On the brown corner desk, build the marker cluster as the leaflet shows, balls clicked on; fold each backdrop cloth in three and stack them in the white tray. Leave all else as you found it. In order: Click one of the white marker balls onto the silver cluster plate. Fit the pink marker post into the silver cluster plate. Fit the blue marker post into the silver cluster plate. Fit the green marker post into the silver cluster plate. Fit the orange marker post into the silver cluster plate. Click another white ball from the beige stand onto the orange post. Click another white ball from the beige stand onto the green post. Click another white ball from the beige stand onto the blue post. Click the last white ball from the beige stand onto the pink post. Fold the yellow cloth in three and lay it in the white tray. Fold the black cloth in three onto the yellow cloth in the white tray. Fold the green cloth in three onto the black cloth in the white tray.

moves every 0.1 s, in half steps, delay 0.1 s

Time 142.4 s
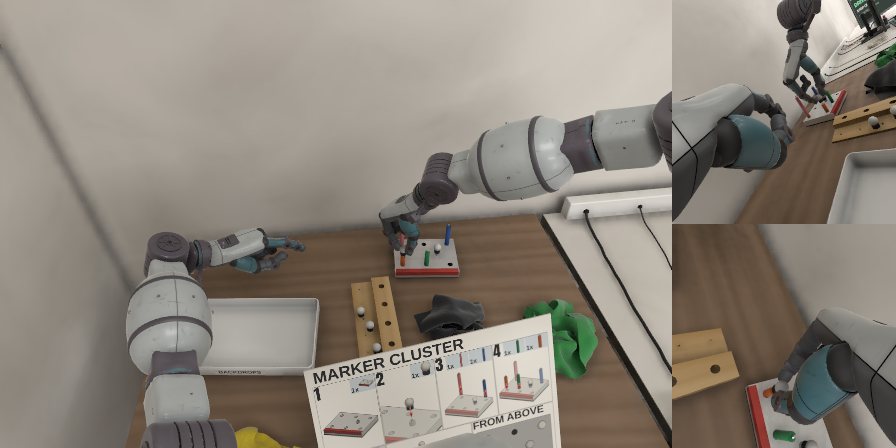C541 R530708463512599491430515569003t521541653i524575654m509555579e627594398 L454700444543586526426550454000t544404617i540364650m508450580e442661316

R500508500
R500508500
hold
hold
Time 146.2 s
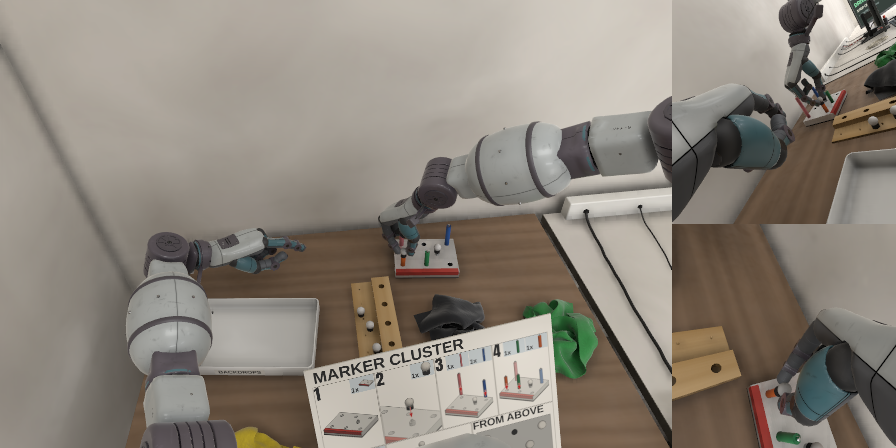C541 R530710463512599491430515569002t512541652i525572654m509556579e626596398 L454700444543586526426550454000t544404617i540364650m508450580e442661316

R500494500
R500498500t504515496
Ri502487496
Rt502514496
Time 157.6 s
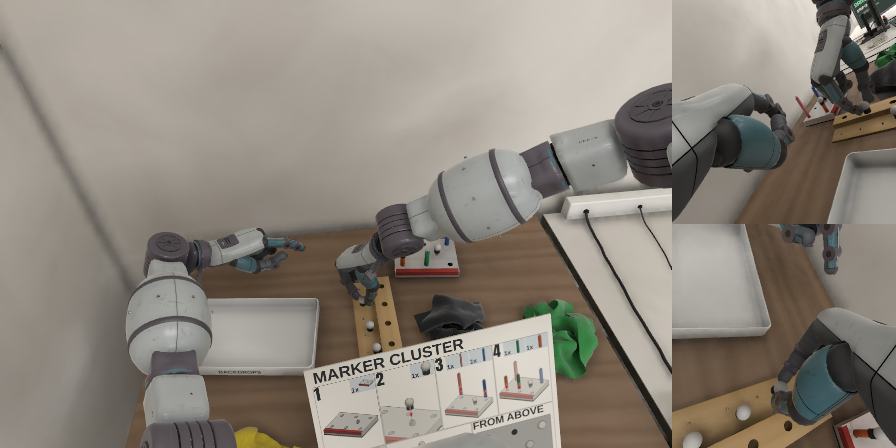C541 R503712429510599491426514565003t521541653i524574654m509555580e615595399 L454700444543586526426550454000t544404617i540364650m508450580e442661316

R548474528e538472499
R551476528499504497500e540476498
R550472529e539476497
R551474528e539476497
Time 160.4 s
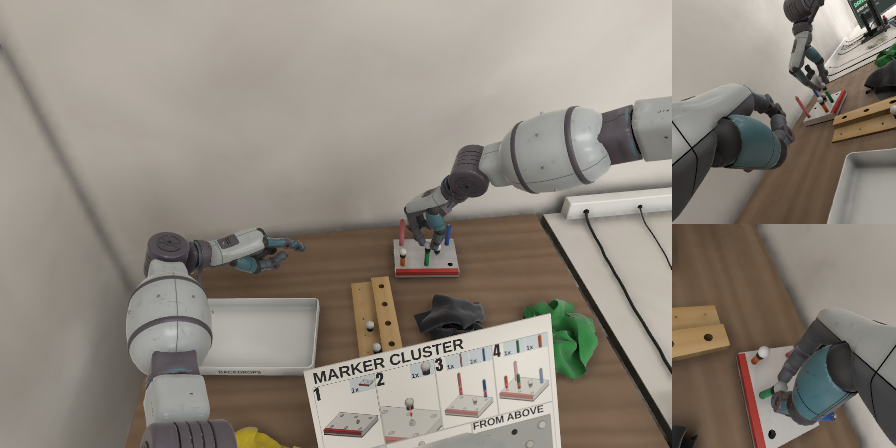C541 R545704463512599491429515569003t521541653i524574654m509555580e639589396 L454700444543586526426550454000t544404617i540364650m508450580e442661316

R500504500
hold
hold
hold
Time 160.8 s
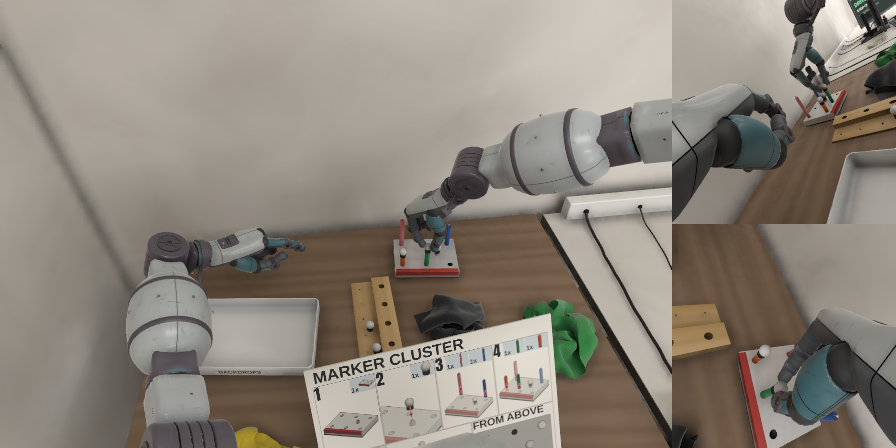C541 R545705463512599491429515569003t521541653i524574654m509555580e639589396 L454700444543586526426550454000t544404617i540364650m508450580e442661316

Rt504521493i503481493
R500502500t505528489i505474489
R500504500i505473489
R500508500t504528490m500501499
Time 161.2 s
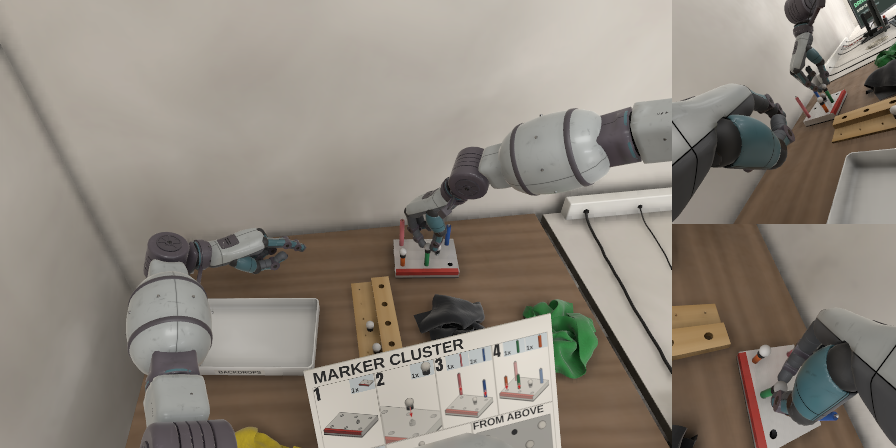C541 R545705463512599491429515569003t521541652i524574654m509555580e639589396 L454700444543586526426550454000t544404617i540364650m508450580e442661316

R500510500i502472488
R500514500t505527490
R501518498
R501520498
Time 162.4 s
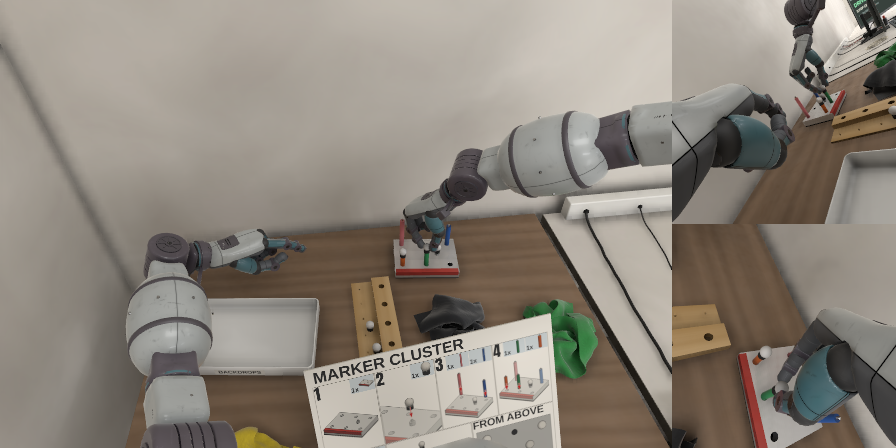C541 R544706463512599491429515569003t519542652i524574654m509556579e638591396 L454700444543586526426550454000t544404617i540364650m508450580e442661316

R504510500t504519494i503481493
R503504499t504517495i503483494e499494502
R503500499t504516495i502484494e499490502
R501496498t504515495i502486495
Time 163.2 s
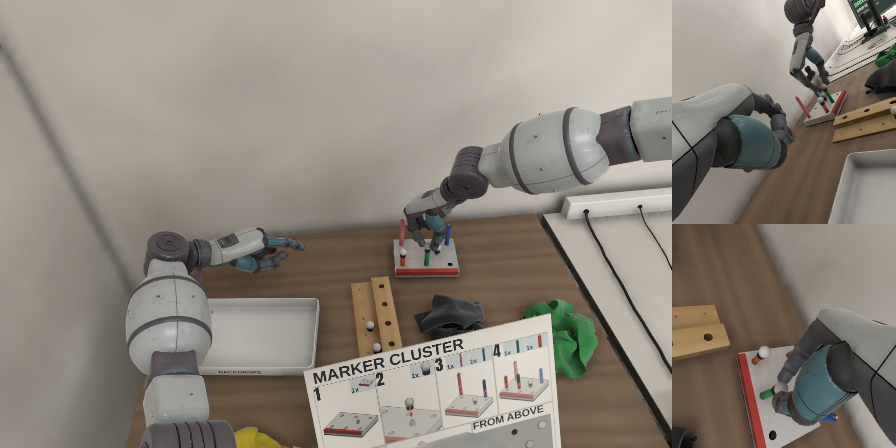C541 R545705463512599491429515569004t519541653i524574654m509556579e639589396 L454699444543586527426550454000t544404617i540364650m508450580e442661316

Ri502487496
hold
R500504500t503513496
R500506500
R500508500
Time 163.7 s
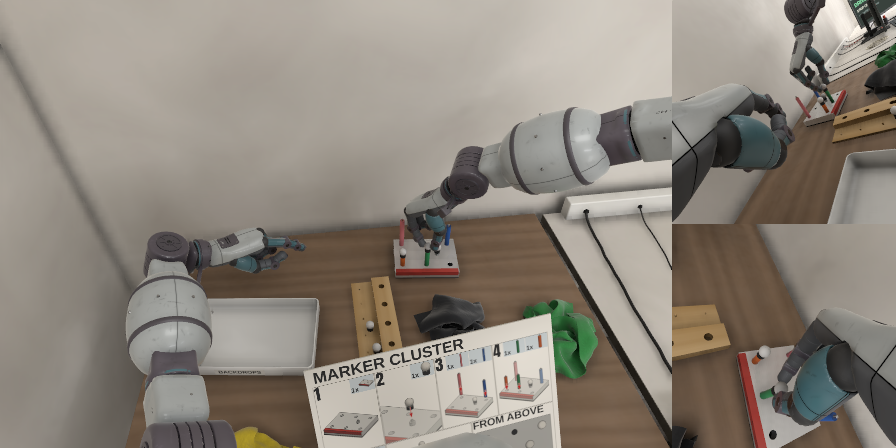C541 R545705463512599491429515569004t519541653i524574654m509556579e639589396 L454700444543586527426550454000t544404617i540364650m508450580e442661316

R500506500
hold
R501504498
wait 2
R500504500t501508498i501493498
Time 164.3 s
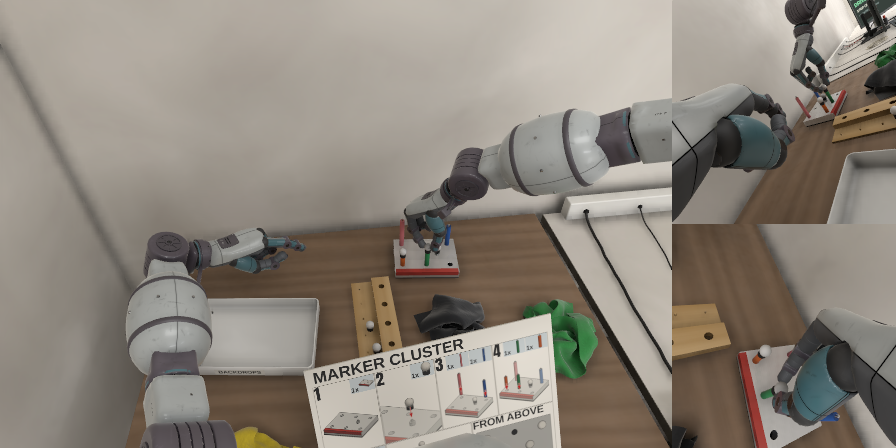C541 R545706463512599491429515569004t519541652i524574654m509556579e639589396 L454700444543586526426550454000t544404617i540364650m508450580e442661316

Rt500501500i500499500
Rt500499500i500501500
hold
Rt501500500i500501500
R500502500t501499500i500501500
Rt500496500i499504500
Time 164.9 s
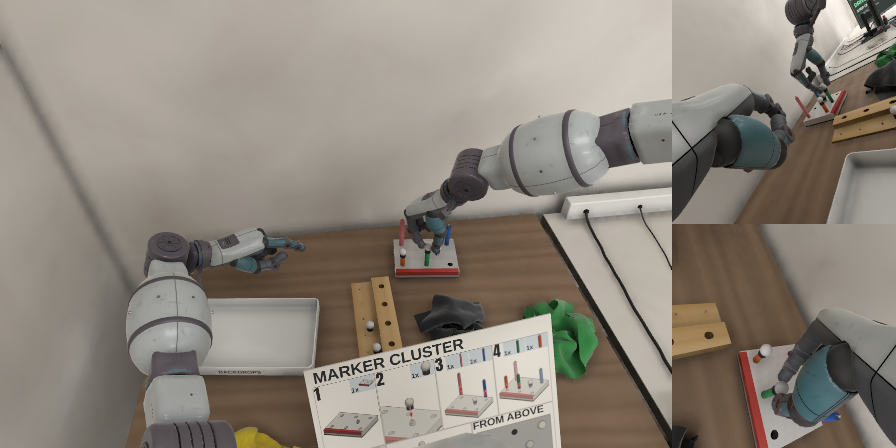C541 R545706463512599491429515569007t519538653i524576655m509556579e639590396 L454700444543586526426550454000t544404617i540364650m508450580e442661316

Rt501494500i499507500m500501504
R500500500t501496500m500498508
Rt502499500i500503500m500496508
Rm500499507
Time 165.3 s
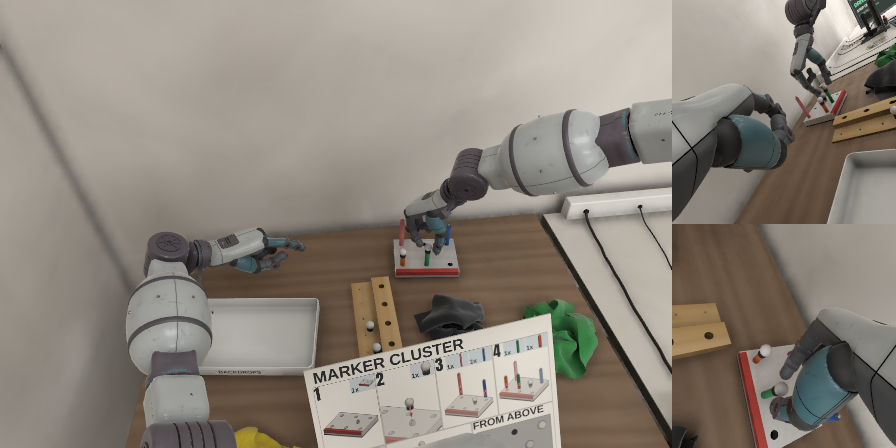C541 R545706463512599491429515569015t520533653i523583655m509555584e639590396 L454700444543586526426550454000t544404617i540364650m508450580e442661316

Rm500502505
Rm500502504
hold
Rm500500502
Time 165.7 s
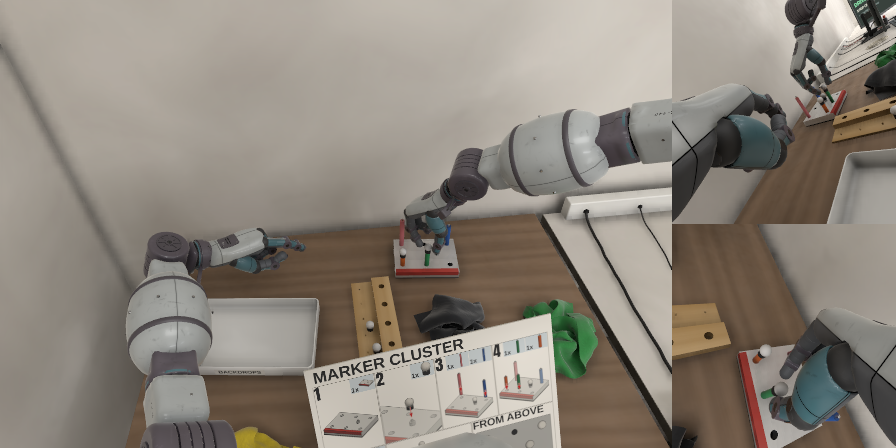C541 R545706463512599491429515569014t521534653i523583655m509555590e639590396 L454700444543586526426550454000t544404617i540364650m508450580e442661316

Rm500499502
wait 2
R500486500
R498470499
R494456494
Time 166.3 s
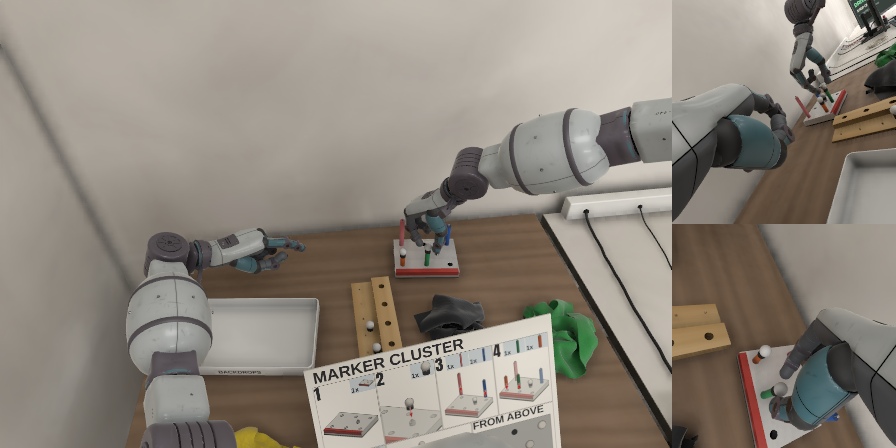C541 R545704463512599491429515569014t521534653i523583655m509554593e639589396 L454700444543586526426550454000t544404617i540364650m508450580e442661316

R487458483
R474474469498500499500e492474502
R463496457497498498500e476484505
R453510449495498497500
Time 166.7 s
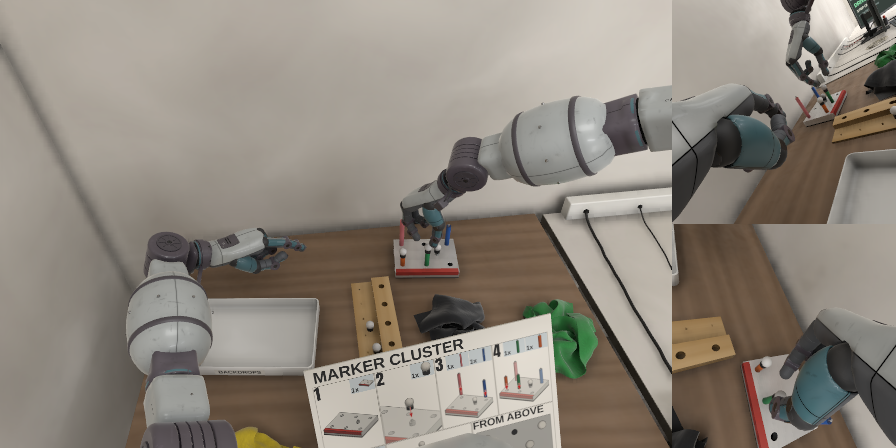C541 R542697459512599491429515569014t521534653i523583655m509554593e640584396 L454700444543586526426550454000t544404617i540364650m508450580e442661316

R453514447496498495500
R454514445496498495500
R454514445e465498508
R452512444497498498500
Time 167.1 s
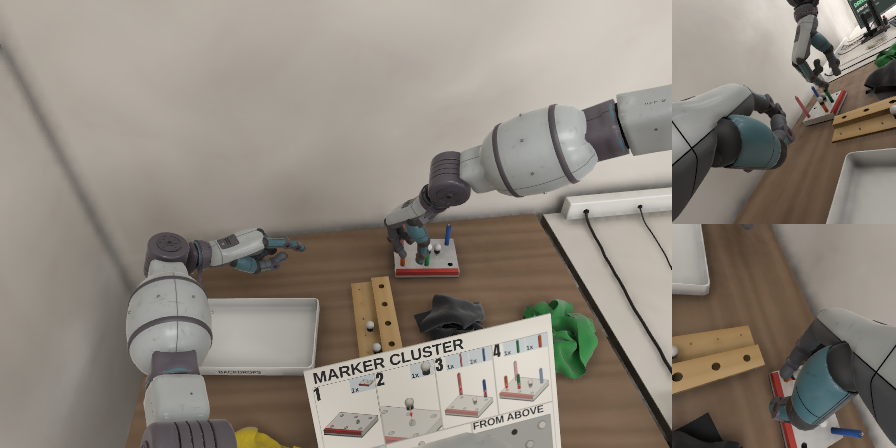C541 R531700447515598487429520567014t521534653i523583655m509554593e634584397 L454700444543586526426550454000t544404617i540364650m508450580e442661316

R452514444495498497500
R451512446495498497500
R453514447497498498500e460504504
R452514444497498498500
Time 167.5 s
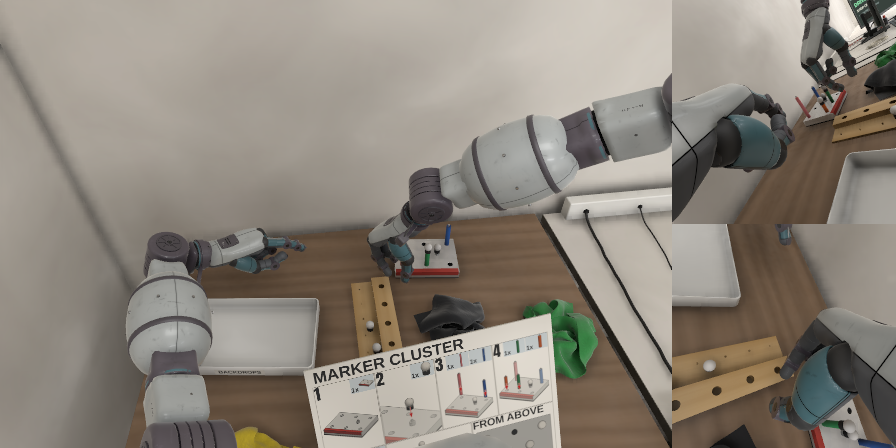C541 R522703435517597485428523566014t521534653i523583655m509554593e627584398 L454700444543587526426550454000t544404617i540364650m508450580e442661316

R452514444498498496500
R452514444498498496500
R454516448497498498500e457510502
R463526457497498498500e460514502
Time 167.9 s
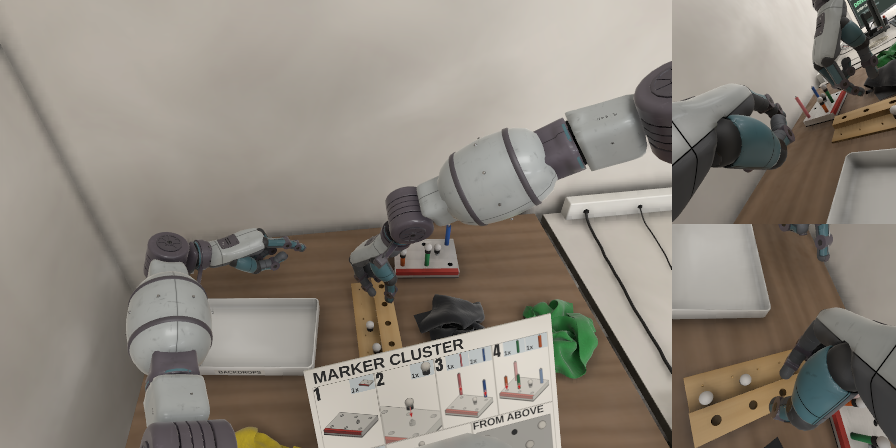C541 R512706424520597483428526564014t521534653i523583655m509554593e618586399 L454700444543587526426550454000t544404617i540364650m508450580e442661316

R471536467e463522499
R483540481498500499500
R494534494
R502522501
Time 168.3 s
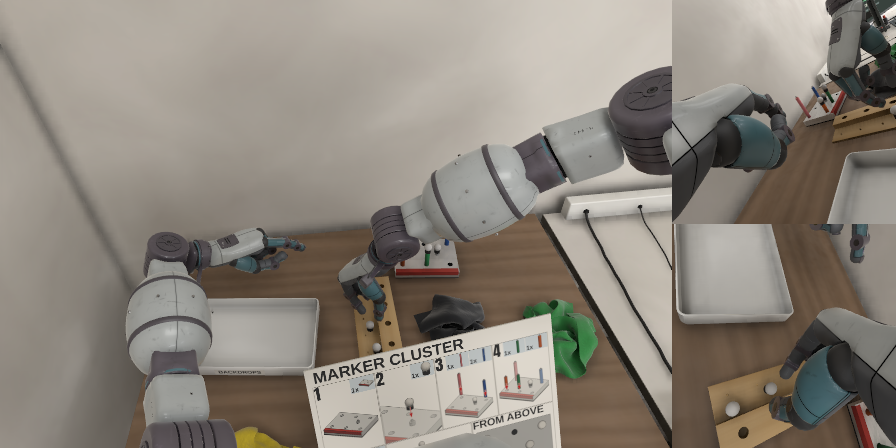C541 R507712418521596482428528564014t521534653i523583655m509554593e611590399 L454700444543586527426550455000t544404617i540364650m508450580e442661316

hold
hold
hold
R499506497
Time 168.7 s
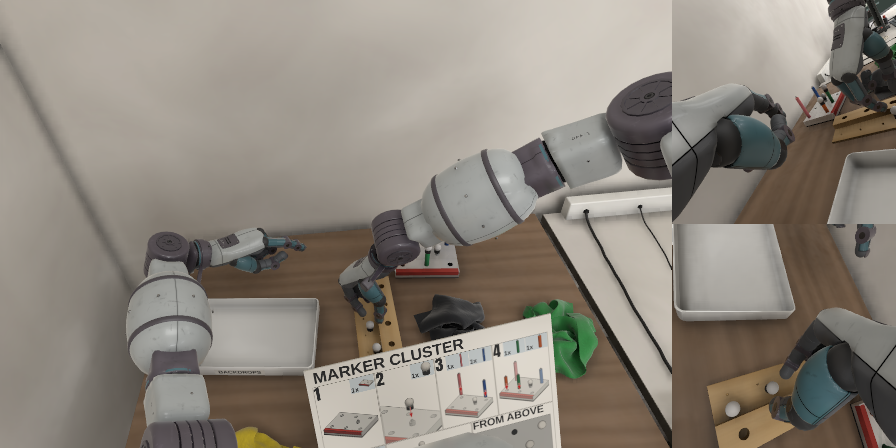C541 R507714418521596482428527564014t521534653i523583655m509554593e611592399 L454700444543586526426550454000t544404617i540364650m508450580e442661316

R498512499
R497516501
R499518502
R499520502t500502500i500497500m500500499
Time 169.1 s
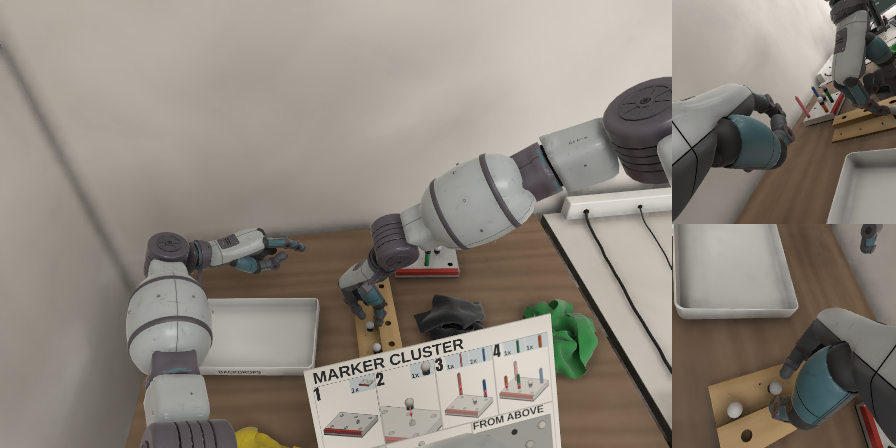C541 R507717418521596482428528564014t521534653i523583655m509554593e610593399 L454700444543587526426550454000t544404617i540364650m508450580e442661316

R500522500t500500501i499499500m500501500
R498518499t500503500i500497500m500500499
R498512499t500499500i500501500m500500501e493504500
R497506501
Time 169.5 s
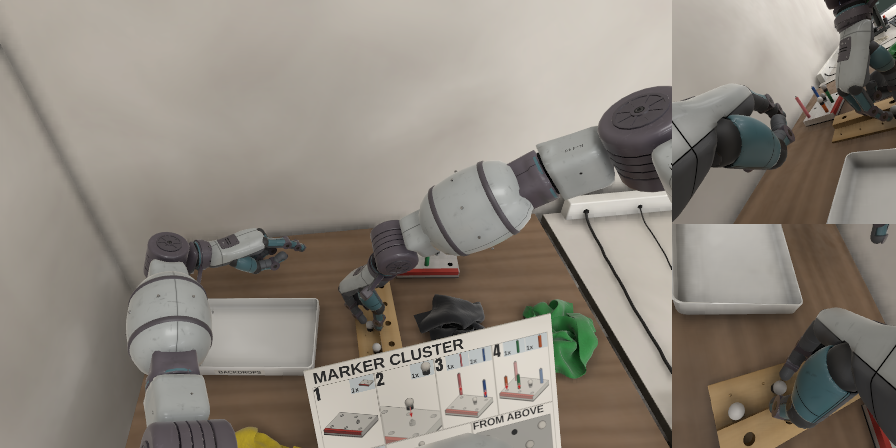C541 R506721418521596482428528564011t521536653i523580655m509554592e609597398 L454700444543587526426550454000t544404617i540364650m508450580e442661316

hold
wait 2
Rt500502500i500498500
Rt500505500i500495500
hold
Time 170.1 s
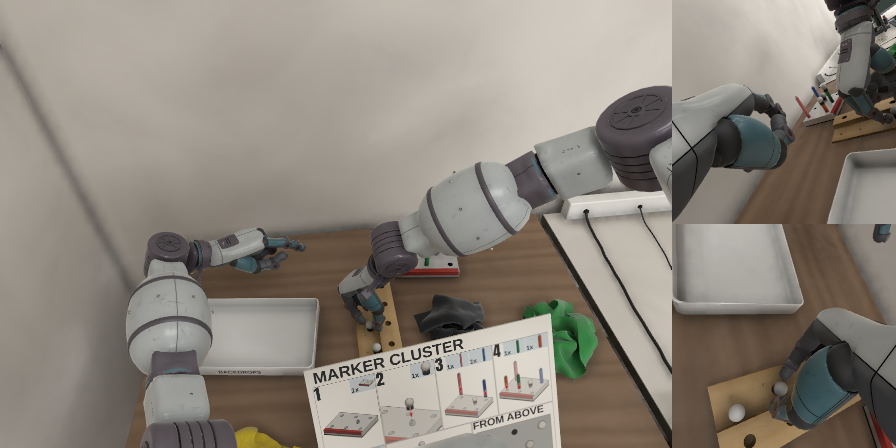C541 R506721418521596482428527564014t521534653i523582655m509554593e608597398 L454700444543586526426550454000t544404617i540364650m508450580e442661316

Rt500504500i500495500
Rt500504500i501495500
Rt500504500i501495500
Rt500501499i500498499m500500499
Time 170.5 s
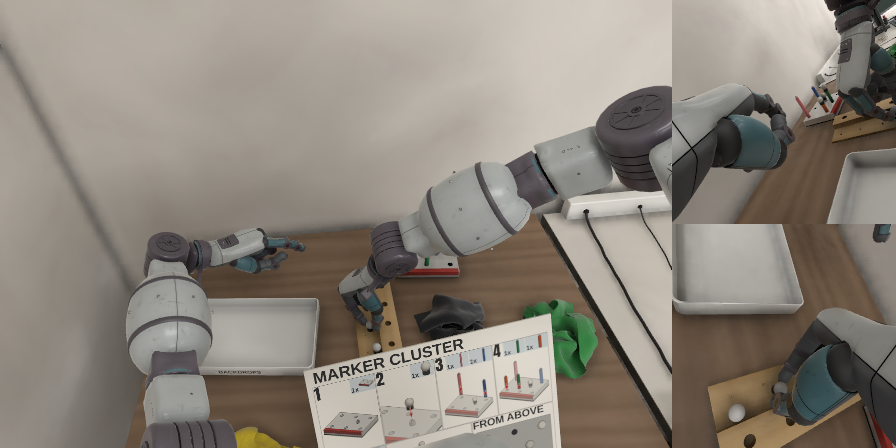C541 R506721418521596482428527564005t521539653i524576655m509554593e608597398 L454700444543586526426550454000t544404617i540364650m508450580e442661316

Rt501506498i501493498m500500497
Rt502512496i502488496m500499496
Rt501514496i502487496m500499496
Ri502487496m500500496
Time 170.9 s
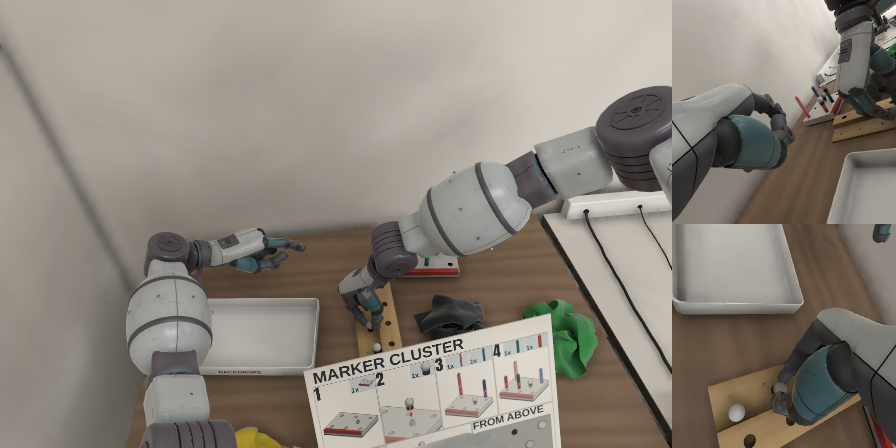C541 R506721418521596482428527564003t521540653i524574655m509554591e608597398 L454700444543586526426550454000t544404617i540364650m508450580e442661316

Rm500500496
Rm500500496
Rm500500496
hold
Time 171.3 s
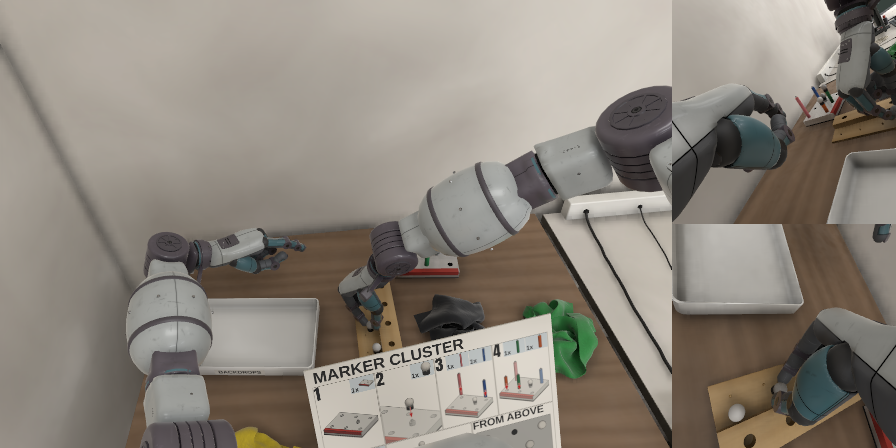C541 R506721418521596482428527564002t521541653i524573655m509554586e608597398 L454700444543586526426550454000t544404617i540364650m508450580e442661316

Rt502513497m500500496
hold
hold
R500496500m500501498
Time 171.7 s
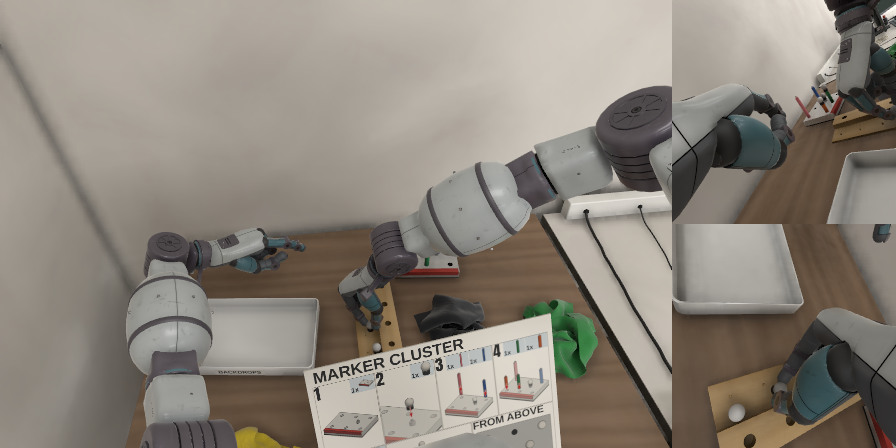C541 R506721418521596482428527564002t521541653i524573655m509554581e608597398 L454700444543586526426550454000t544404617i540364650m508450580e442661316

R500492500
R500490500
R500490500
R500482500
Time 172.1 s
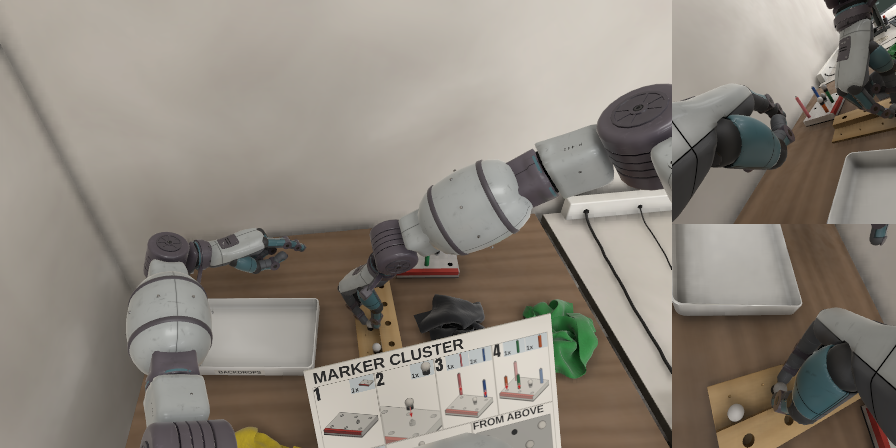C541 R506720418521596482428527564003t521541653i524573655m509555579e609596398 L454700444543586526426550454000t544404617i540364650m508450580e442661316

R502472501
R506460506e512468503
R513454513e517464503
R525458524e527468502
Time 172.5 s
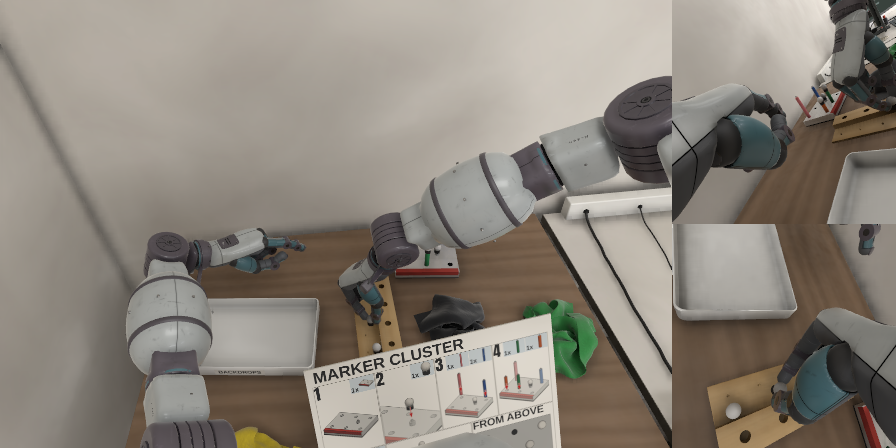C541 R507715418520596482428527564003t521541653i524573655m509555579e610592399 L454700444543586526426550454000t544404617i540364650m508450580e442661316

R537470531500502500500e534478501
R543476537t503513496m500501499e537482501
R546476541500502500500e538482499
R543474541
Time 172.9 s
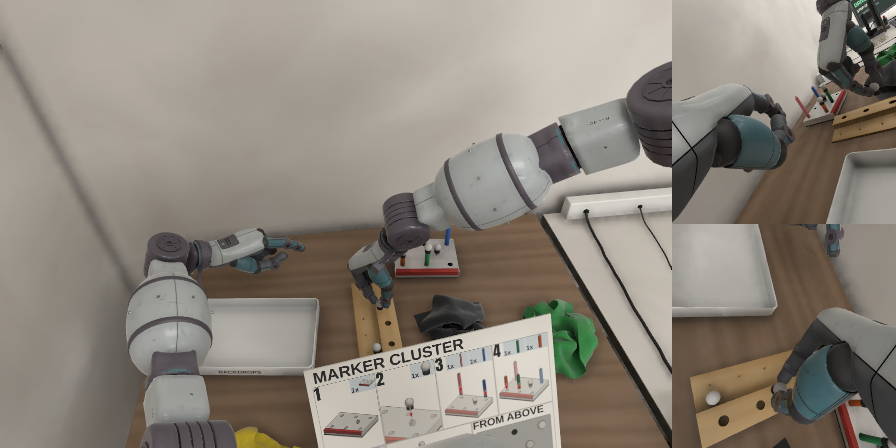C541 R513708424520596482428527564003t521541653i524573655m509555579e617587399 L454700444543586526427550454000t544404617i540364650m508450580e442661316

R543476541501502498500
R544478540
R546476541501504498500
R544476540e533482496
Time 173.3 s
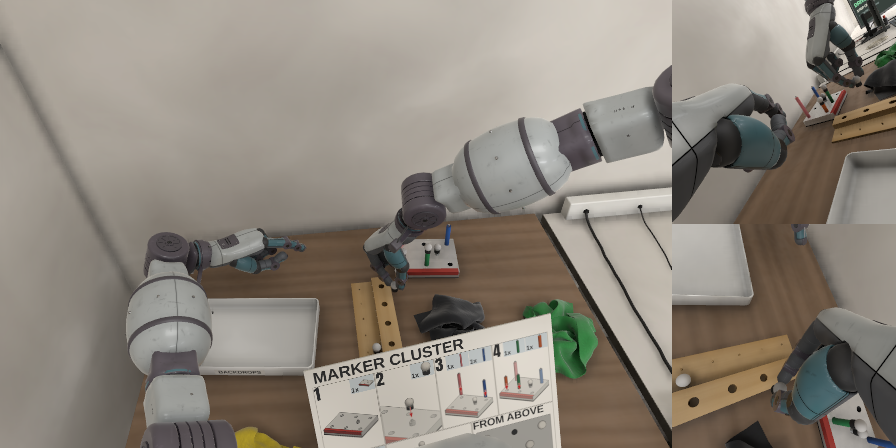C541 R522703433521596483429527565003t522541653i524573655m509556578e625584398 L454700444543586526427550454000t544404617i540364650m508450580e442661316

R544476540e531482495
R544476540500502500500e531486495
R544476540e532488493
R543480541e529492494
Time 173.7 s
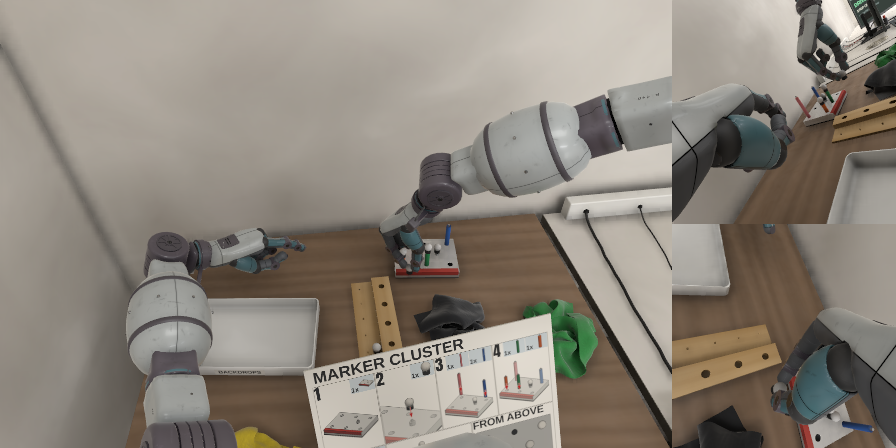C541 R532697441520596483430527567003t522541653i524573655m509556578e632580397 L454700444543586527426550454000t544404617i540364650m508450580e442661316

R542480543501502498500e526494495
R541486545e521500496
R536492549e515504497
R536496554e511510497
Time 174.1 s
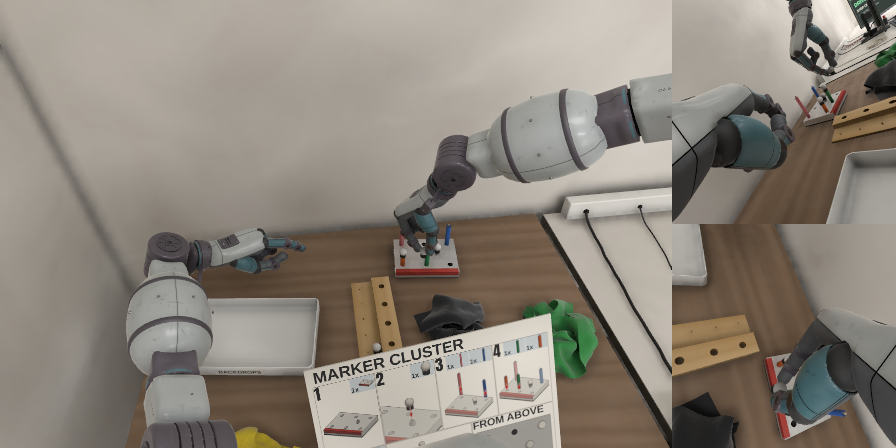C541 R540694450521596483431527568003t522541653i524573655m509556578e637579396 L454700444543587526426550454000t544404617i540364650m508450580e442661316

R534502553e508514498
R535500555e506514497
R534502553e503516499
R534502553e503518499
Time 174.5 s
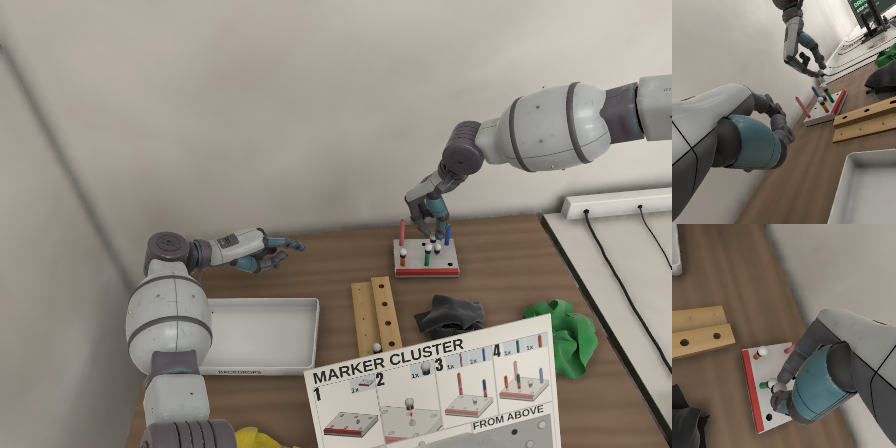C541 R548693461521596483431527568003t522541653i524573655m509556578e639582396 L454700444543587526426550454000t544404617i540364650m508450580e442661316

R533498554e502518501
R535500555e500518500
R534502553e496520500
R530506548e493522500
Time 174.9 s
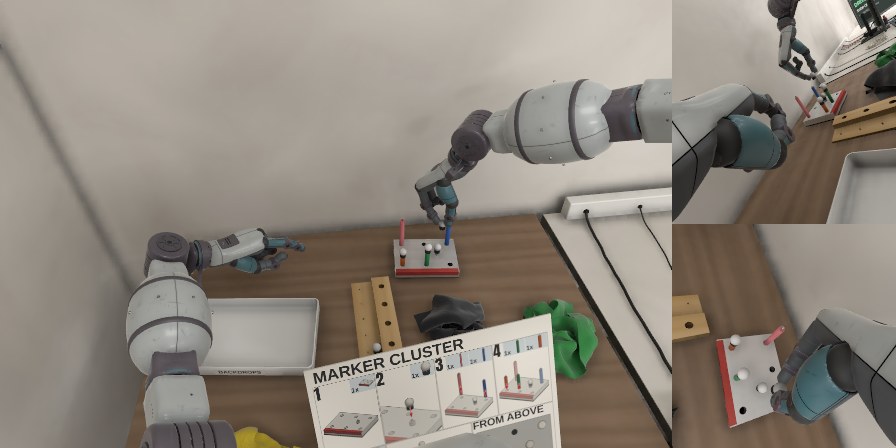C541 R554693471521596483431527568003t522541653i524573655m509556578e639586396 L454700444543587526426550454000t544404617i540364650m508450580e442661316

R525512540e491522499
R517526522e490524501
R507524511e493516500
R501516503e496508500
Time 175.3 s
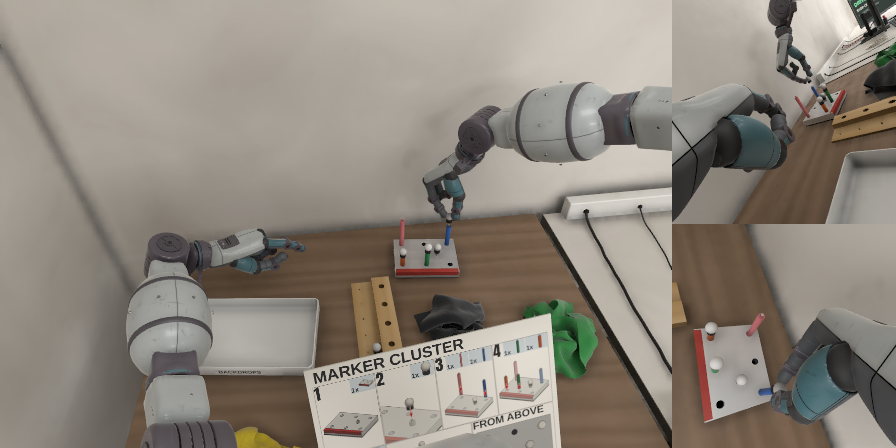C541 R560696480521596482431527568003t522541653i524573655m509556578e637591396 L454700444543587526426550454000t544404617i540364650m508450580e442661316

Re500504500
hold
hold
R502502501
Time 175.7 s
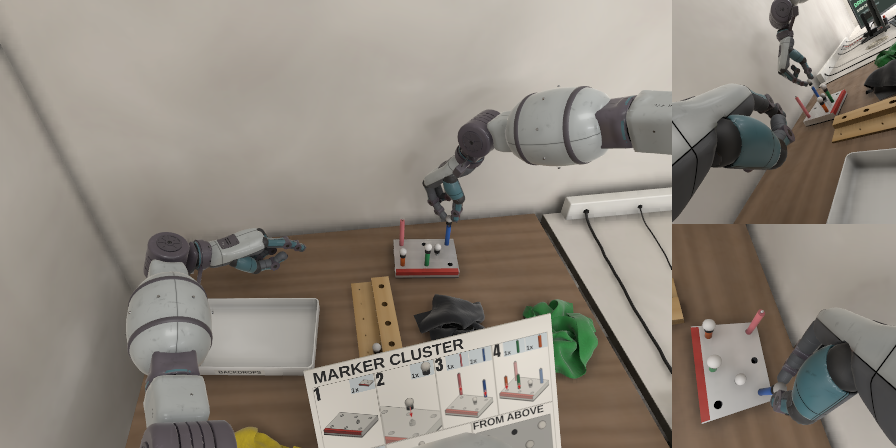C541 R560698481521596483431527568003t522541653i524573655m509556578e637592396 L454700444543587526426550454000t544404617i540364650m508450580e442661316

R502504504
R501506503
R500506500
R500504500
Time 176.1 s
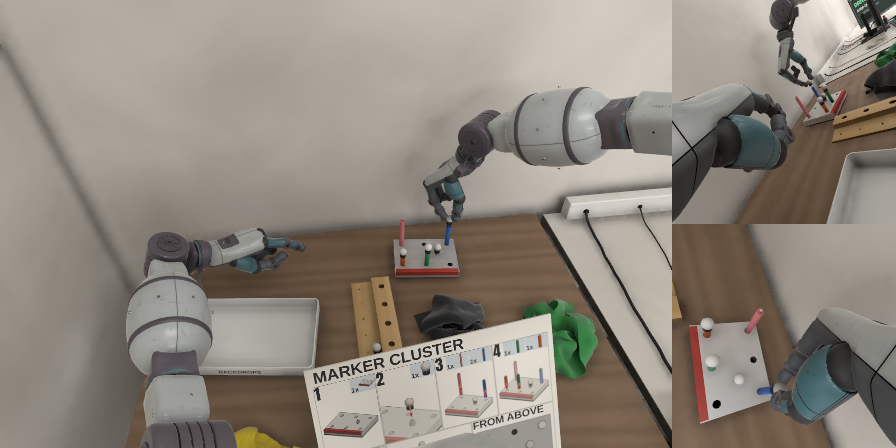C541 R560699481521596483431527568003t522541653i524573655m509556578e636593396 L454700444543587526426550454000t544404617i540364650m508450580e442661316

R500504500
hold
hold
hold
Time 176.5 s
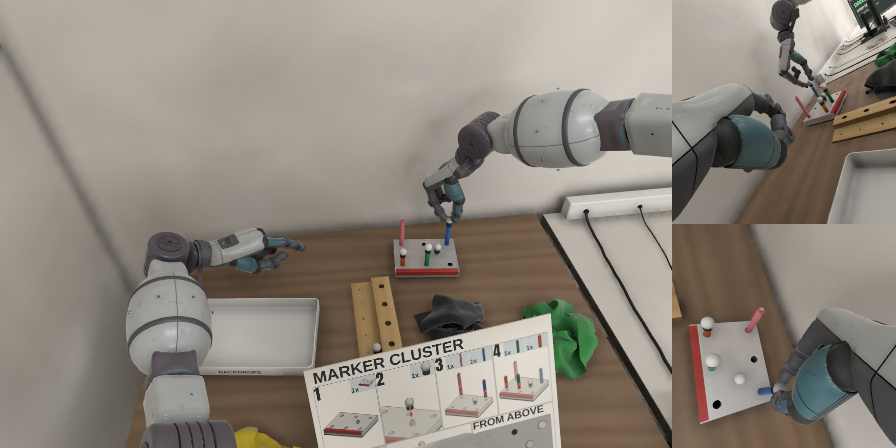C541 R560700481521596483431527568003t522541653i524573655m509556578e636593396 L454700444543586526426550454000t544404617i540364650m508450580e442661316

R500502500t503516495i503484495m500500501
Rt504526491i504475490
R500504500t504528489i504473488
R500506500t504530489i505471488
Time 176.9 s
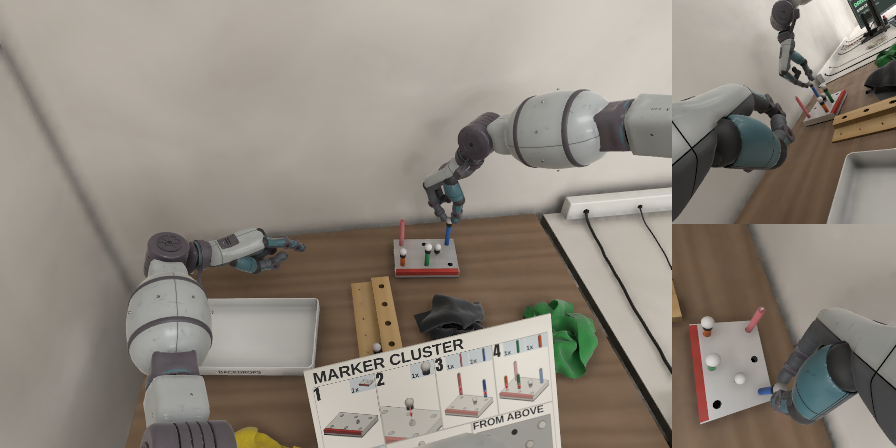C541 R560700481521596483431527568002t522542653i524573655m509556579e636593396 L454700444543586526426550454000t544404617i540364650m508450580e442661316

R500510500i501471487
R501514498t506522492i493481491
R502516501t507513496i499489495
R504518505500500500500t509514495
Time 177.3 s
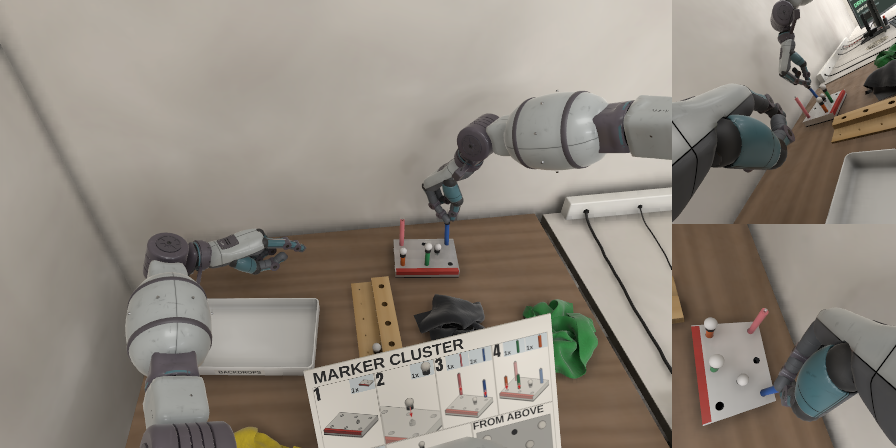C541 R560700480520596483431526568000t514553649i527559650m509556579e636594396 L454700444543586527427550454000t544404617i540364650m508450580e442661316

R506522506t507491504i497511505m500498514
R504520505i497508505
R504516505i497506504
Rt503505499i500499499m500501502
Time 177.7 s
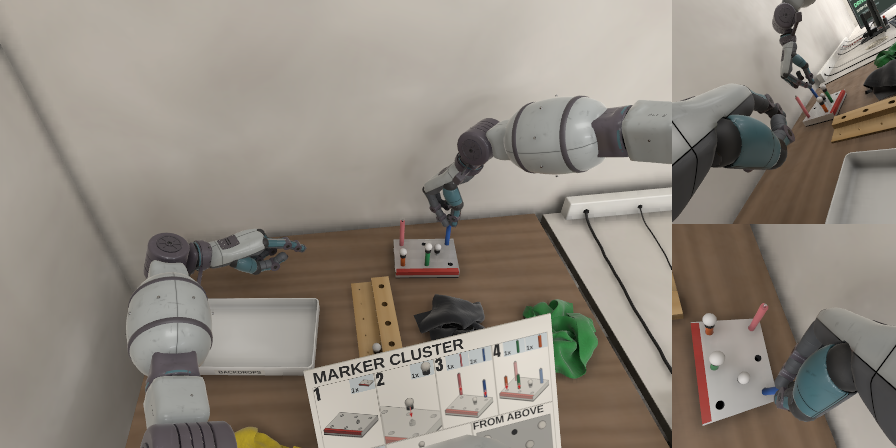C541 R560703481520596483431526568000t520544653i525566655m509554592e636596396 L454700444543587526426550454000t544404617i540364650m508450580e442661316

Rt502518494i503486493m500500497
Rt503529489i505477488m500499496
Rt503528488i504477488m500500496
R501500503t502522491i503483492m500500496
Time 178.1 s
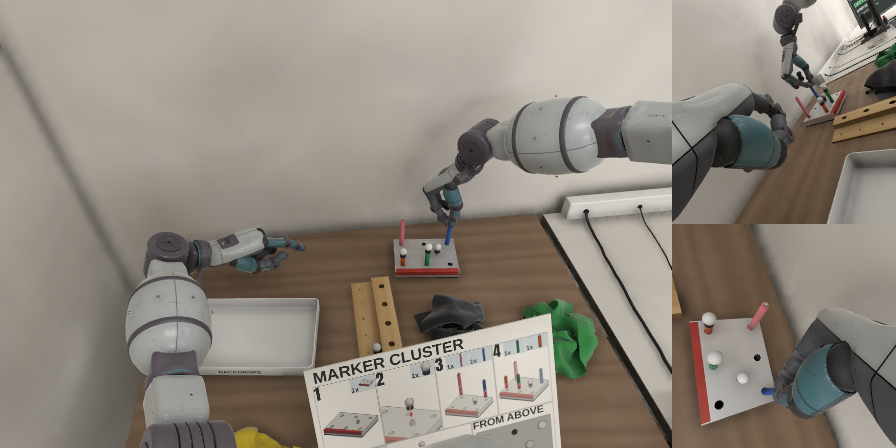C541 R560703481520596483431526568000t522549652i526560652m509554589e636596396 L454700444543586527426550455000t544404617i540364650m508450580e442661316

R500494504t500495501i499508503m500501504
R501490503t500498501i498505503
R501486503t501507498i499499499m500500502
R500488500t501501501i500501501m500500501
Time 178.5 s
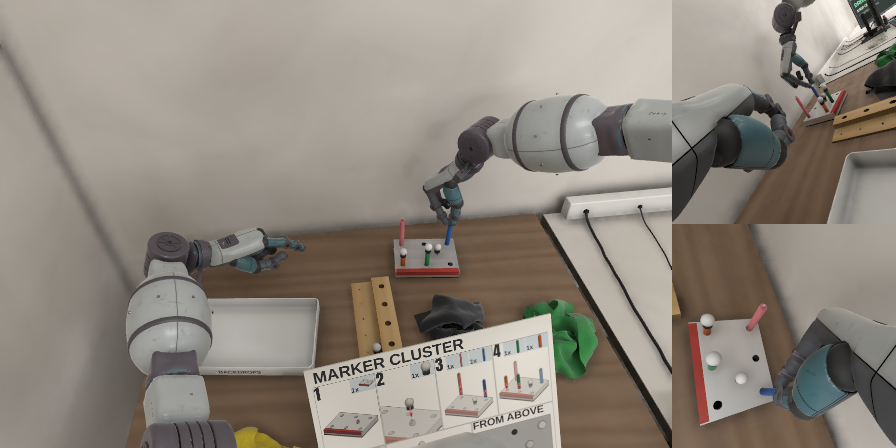C541 R560702481520596483431526568000t521547653i525565655m509554592e636595396 L454700444543586526426550454000t544404617i540364650m508450580e442661316

R498488499t501503501i500500501e500488500
R498488499e500488500
Rt501504499i501494498e500492500
Rt501505499i501496499m500500498
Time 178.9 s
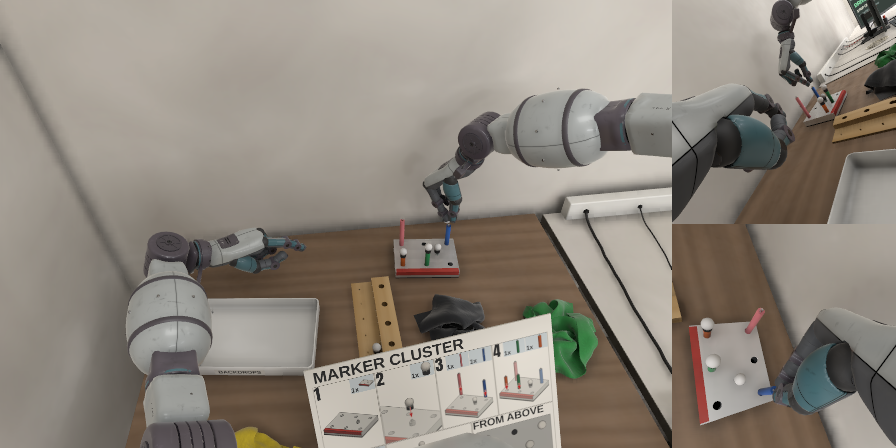C541 R560699481520596483431526568000t521548654i525565655m509554592e636593396 L454700444543586527426550455000t544404617i540364650m508450580e442661316

Rt501503499i500501500
Rt500504499i499501500m500500499
R500500500t500503499i499501500m500500501 L500500500
Rm500500502
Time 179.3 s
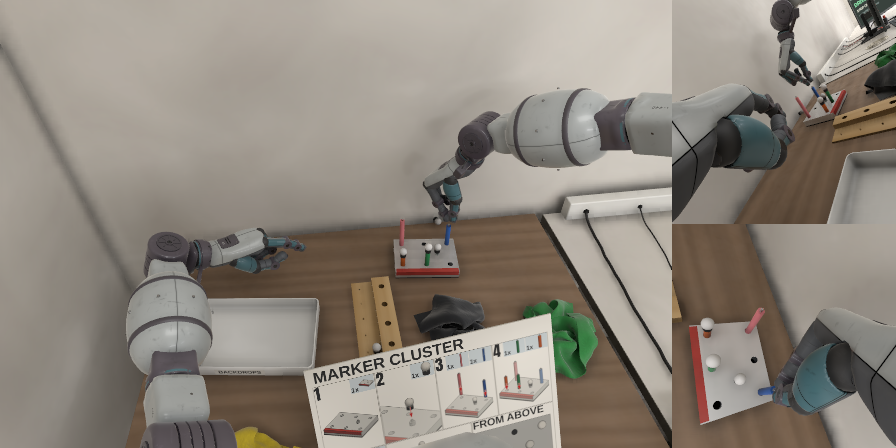C541 R560699481520596483431526568000t521548654i525564655m509554591e636593396 L454700444543586526426550454000t544404617i540364650m508450580e442661316

hold
hold
hold
Ri500502500
hold
Rt500503499
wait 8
Rt500503499
hold
hold
hold
hold
Ri500503501
Rm500500499
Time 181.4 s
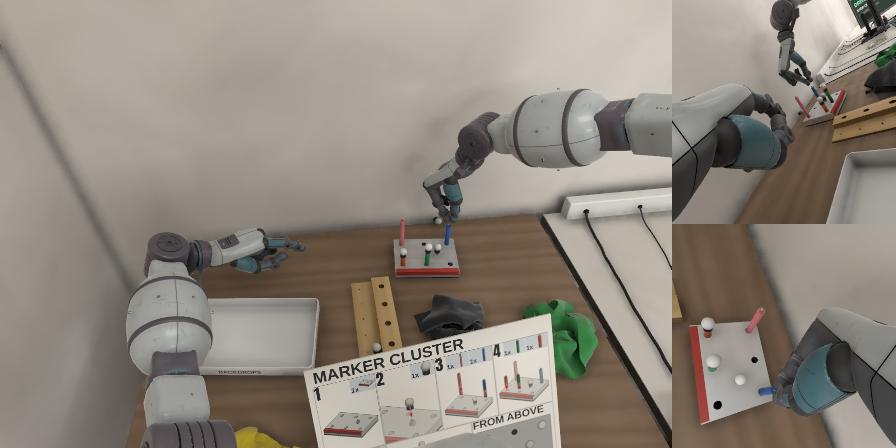C541 R560700481520596483431526568000t520547654i525563655m509554593e636593396 L454700444543586526426550454000t544404617i540364650m508450580e442661316

Ri500502500
Rt501507498i501495498m500500498
Rt502511497i502491497m500500496
Rt501502499i500502500
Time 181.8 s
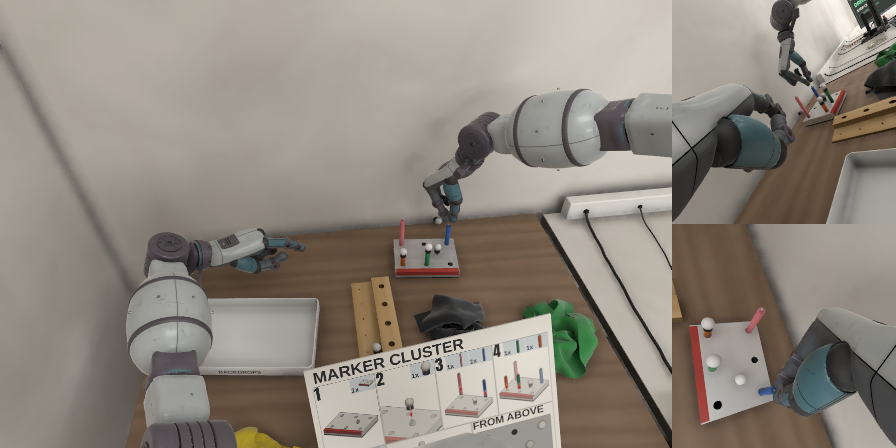C541 R560700481520596483431526568000t520548653i526564655m509554591e636593396 L454700444543586526426550454000t544404617i540364650m508450580e442661316

Rt500501499i499504501
Ri499504501m500500501
Rt500503499i500503500m500500502
Rt500504499i500501500
Rt501504499m499500500
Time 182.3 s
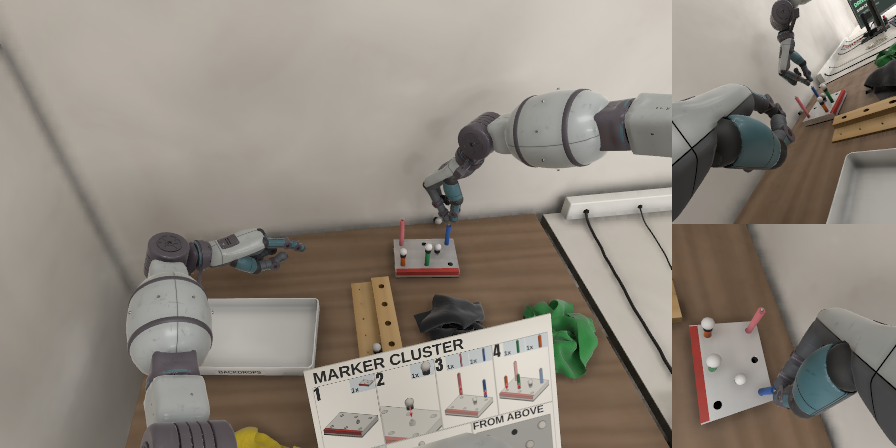C541 R560700481520596483431526568000t520547653i526563655m509554590e636593396 L454700444543586526426550454000t544404617i540364650m508450580e442661316

Rm500500499
hold
hold
Rt501503499i500503500
hold
hold
Rm500500499
hold
hold
hold
Rm500500499
Ri500503500
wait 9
Ri500503500
Ri500503500
Ri500503500
Rt500502498i500504500
hold
Rt500503499i500503500
R500496500t500502500i500504501
R500484500t500495501i498514503m500500502
R500472500502498501500t500485500i498521502m500500505
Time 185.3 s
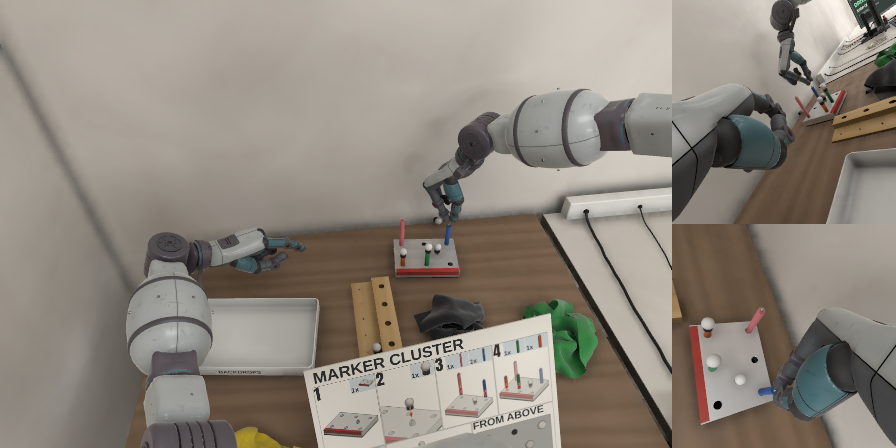C541 R560700481520596483431526568000t520546652i527562655m509554587e636593396 L454700444543586526426550454000t544404617i540364650m508450580e442661316

R501466503503496502500t500483500i497521501m500500505
R501474505506490501500t501488500i498514498
R500488507510482503500t501496500i499506498
R501498510513478505500i499501499
